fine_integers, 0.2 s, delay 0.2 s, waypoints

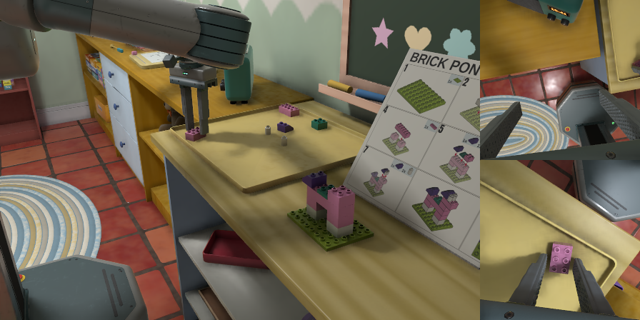R 481 -124 31, 0 0 -100, -43 90 0, 43. L 489 184 317, 0 0 -100, 0 -100 0, 128. Base. Camera 133 -1222 442, 36 84 -41, 91 -41 -5
48129,-12353,3136,6998,-30574,9,4334,48908,18441,31688,31412,-3,-40,12800,0,0,0

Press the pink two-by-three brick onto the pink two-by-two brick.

48097,-12335,2423,7003,-30590,9,4252,48907,18485,31681,31415,-2,-26,12800,-29,-53,-2
